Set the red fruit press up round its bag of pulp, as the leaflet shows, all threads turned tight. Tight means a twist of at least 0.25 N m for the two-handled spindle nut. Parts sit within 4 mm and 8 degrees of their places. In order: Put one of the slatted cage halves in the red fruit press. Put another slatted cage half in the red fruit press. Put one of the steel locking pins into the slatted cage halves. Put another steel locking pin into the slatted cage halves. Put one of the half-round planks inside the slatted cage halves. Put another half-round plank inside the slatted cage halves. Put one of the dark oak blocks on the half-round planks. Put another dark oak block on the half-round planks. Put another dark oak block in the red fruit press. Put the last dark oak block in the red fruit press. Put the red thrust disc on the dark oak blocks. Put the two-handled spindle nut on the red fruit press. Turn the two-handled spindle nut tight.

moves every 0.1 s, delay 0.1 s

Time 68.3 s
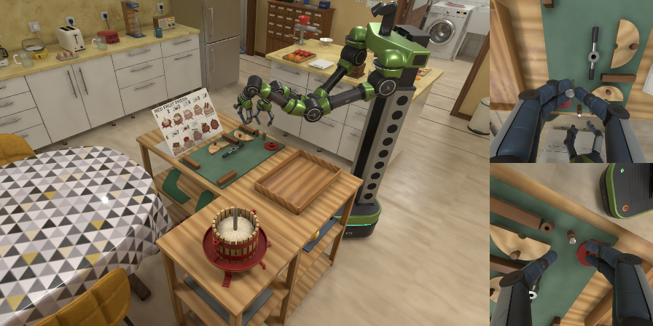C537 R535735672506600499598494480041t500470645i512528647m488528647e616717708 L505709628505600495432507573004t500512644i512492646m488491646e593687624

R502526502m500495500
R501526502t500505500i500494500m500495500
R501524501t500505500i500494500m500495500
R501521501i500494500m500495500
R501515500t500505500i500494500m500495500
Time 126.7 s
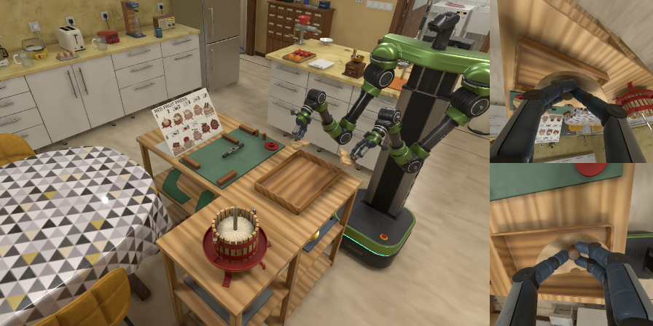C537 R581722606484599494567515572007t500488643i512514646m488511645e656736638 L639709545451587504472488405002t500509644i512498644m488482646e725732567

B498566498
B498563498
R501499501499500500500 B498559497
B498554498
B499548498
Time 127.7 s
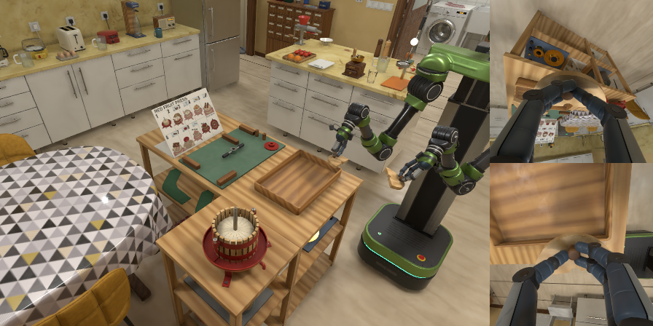C537 R621721571484598493568516571007t500488643i512514646m488511645e694736605 L678709510451587504471488405002t500509644i512498644m488482646e762732533

B500509499
hold
hold
hold
hold
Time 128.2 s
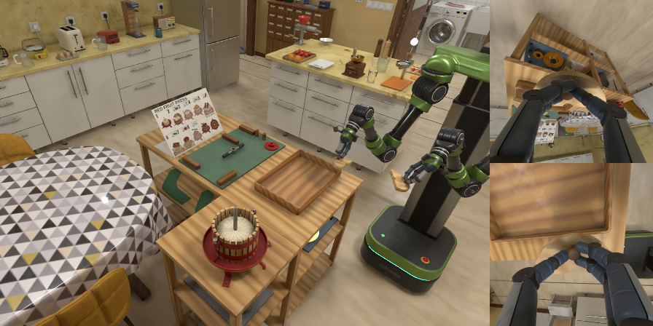C537 R623722570484599493569516571007t500488643i512514646m488511645e696736604 L680709508451587504470488405002t500509644i512498644m488482646e764732531

hold
hold
B502501499
B507503497
B514506494
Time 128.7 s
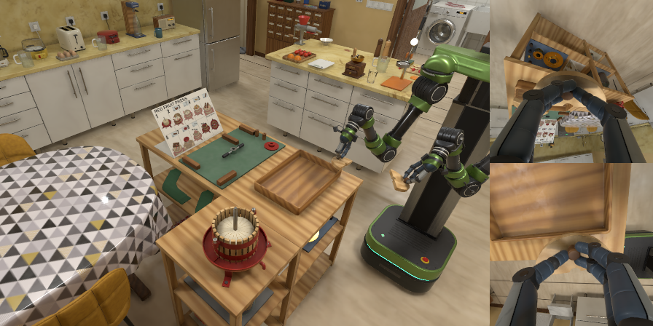C537 R623722569484598493569516571007t500488643i512514646m488511645e695736603 L680709508451587504470488405002t500509644i512498644m488482646e763732530

B520508491
B525511489
B530513486
B535515484
B540516482
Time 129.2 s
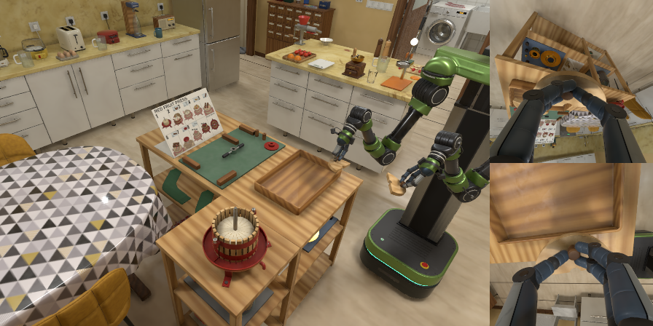C537 R617722563484598494572516568007t500488643i512514646m488511645e690736592 L672709499451587506466488407002t500509644i512498644m488482646e755732517

Rt500519491i500476488 B545519480
B549520477
B553522476
B556523475
B559524473
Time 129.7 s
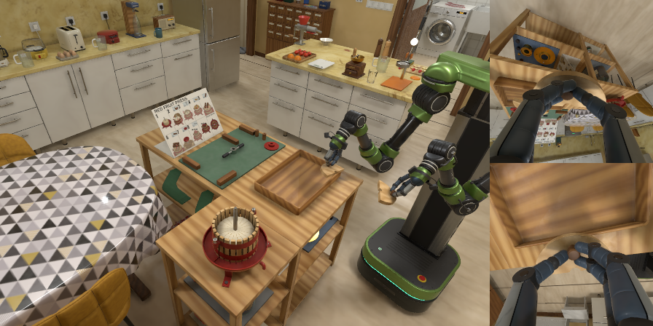C537 R606722553483598495576516563007t500488644i512514646m488511645e682736578 L656709485452587510460488409002t500509644i512498644m488482646e741732499

B561525472
B563526472
B565526471
B566526470
B566527470
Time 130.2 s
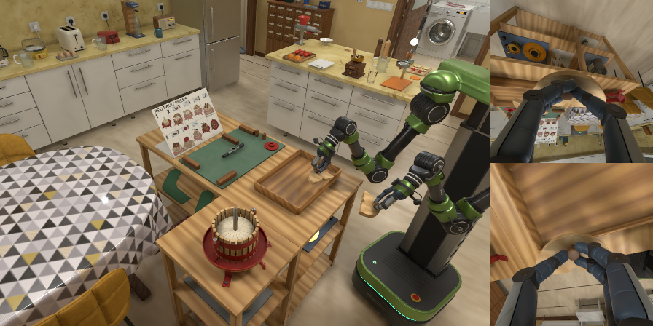C537 R586722538483598497583516554007t500488644i512514646m488511645e663736552 L628709465453587515450488414002t500509644i512498644m488482646e712731466

B565527470
B565527471
B563526472
B561525472
B559524473
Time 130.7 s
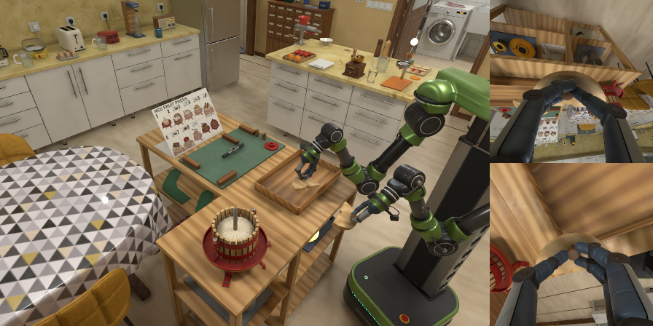C537 R569722527483598499588516545007t500488644i512514646m488511645e648736536 L603709450455587520442488420002t500509644i512498644m488482646e690731445

B557523474
B553522476
B549520478
B545519480
Lt500481490i500497502 B541517482
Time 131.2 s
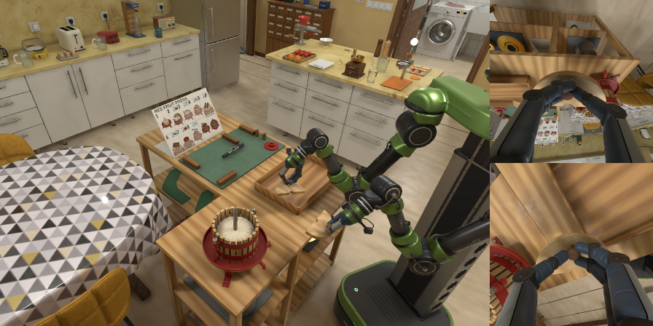C537 R549722517483599501592516536007t500488644i512514646m488511645e628736517 L576709438457587524434488426002t500509644i512498644m488482646e660732423

B536515484
B530512486
B525510488
B519508491
B514506494
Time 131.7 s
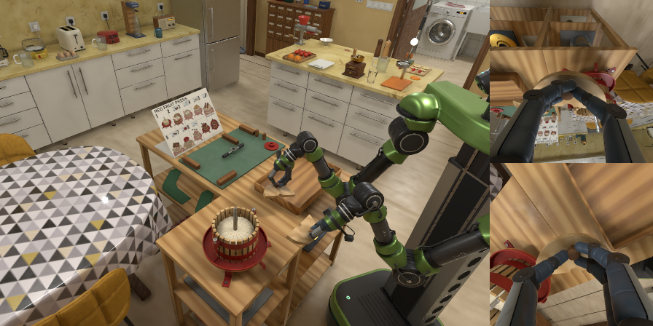C537 R539722513483599501594516531007t500488644i512514646m488511645e618736510 L561709433459587526430488430002t500509644i512498645m488482646e645732414

B508504496
hold
hold
hold
hold
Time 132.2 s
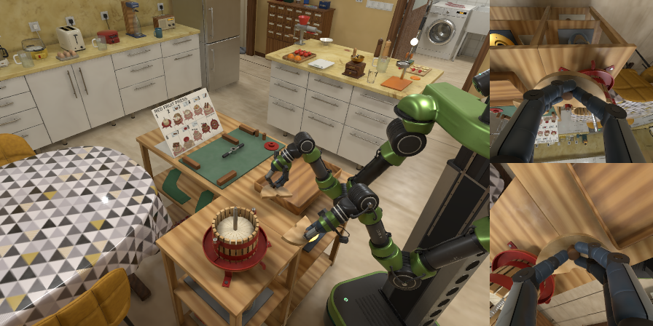C537 R537722513483598502594516530007t500488644i512514646m488511645e617736509 L559709432459587527429488430002t500509644i512498645m488482646e643732413

hold
hold
hold
hold
L492499501500500498500
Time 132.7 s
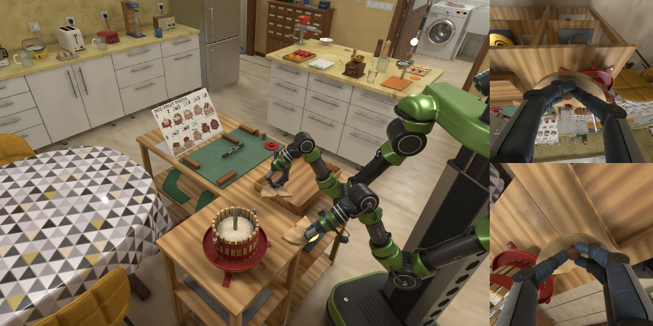C537 R537722513483598502594516530007t500488644i512514646m488511645e617736509 L559709432459587527429488430002t500509644i512498645m488482646e643732413

L481499503499500496500
L467499505498500494500
L459498507498500493500
L451498509498500491500
Ri500476487m500485493 L446498510498500490500
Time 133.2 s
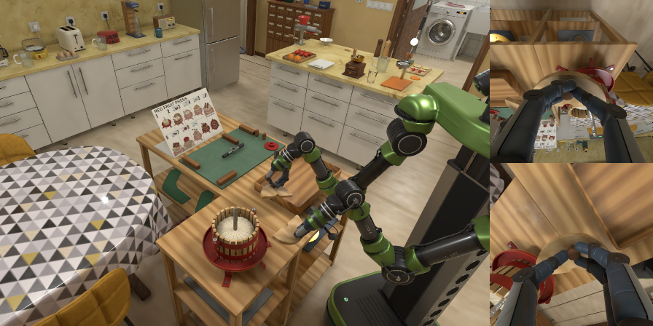C537 R537722513483598502594516530007t500488644i512514646m488511645e617736509 L547709434466591525428492431002t500509644i512498645m488482646e631723415

L443498510497500490500
L443498510497500490500
L445497510498500490500
L450497509498500491500
L457498507498500493500
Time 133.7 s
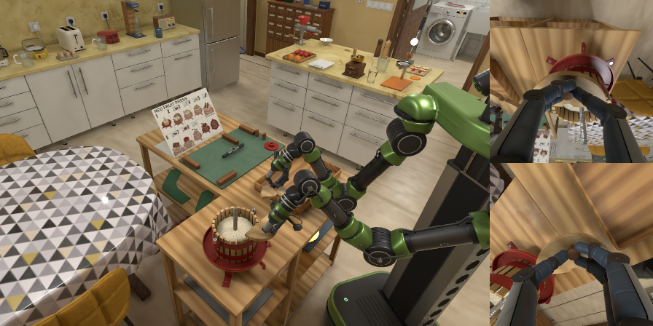C537 R537722513483598502594516530007t500488644i512513646m488511645e617736509 L522709439482596521428502431002t500509644i512498645m488482646e612700419

L466498506498499495500
L476498504499499496500
L485498503
L492498501500500499500
hold
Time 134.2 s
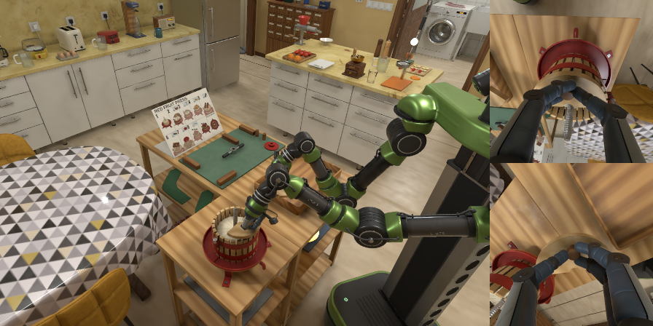C537 R537722513483598502594516530007t500488644i512513646m488511645e617736509 L509709441490598519429506430002t500509644i512498645m488482646e604685421

hold
L502499499500500501500
hold
hold
L498502504498500501500
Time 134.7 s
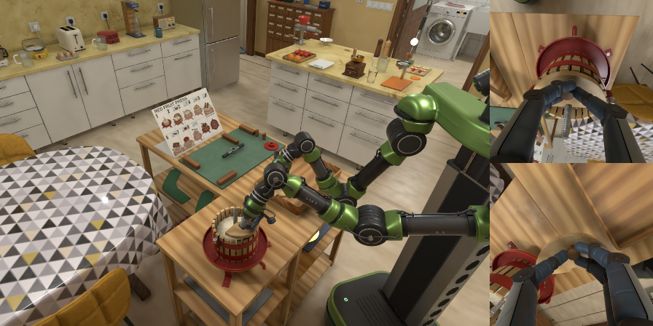C537 R537722513483598502594516530007t500488644i512513646m488511645e617736509 L508709441490598518428506430002t500509644i512498645m488482646e604685421

L494505508497501502500
L493510510497501502500
L494514507497500502500
L497519503498500502500
L500521501
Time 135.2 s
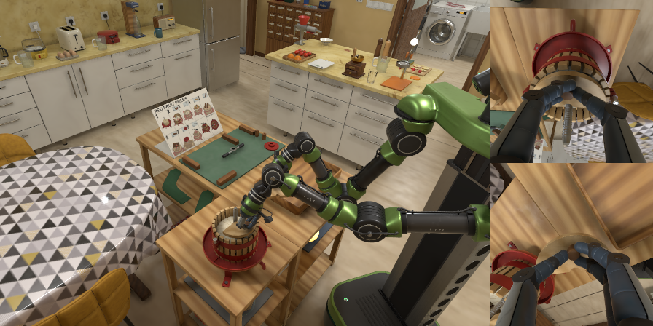C537 R537722513483598502594516530007t500488644i512513646m488511645e617736509 L505713444488598514428502431002t500509644i512498645m488482646e604683424

L501520499
L501515499
L502511499
L502507500
L502504500
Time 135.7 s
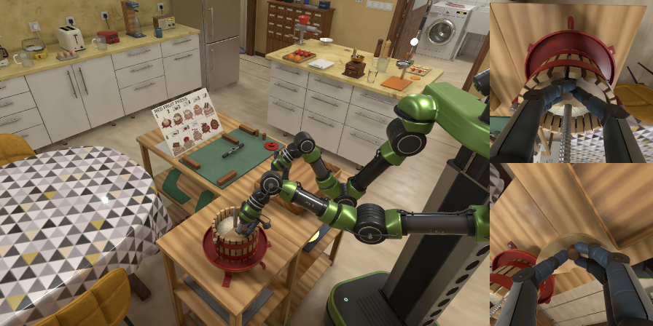C537 R537722513483598502594516530007t500488644i512513646m488511645e617736509 L505721444488598514428501431002t500509644i512498645m488482646e605686423

hold
hold
R493492496500498499500 Lt500490496i500498501m500517493
R484485492501496498500 Lt500499500i500499500m500501500
R473475487501494498500 Lt500502500i500498500m500499500
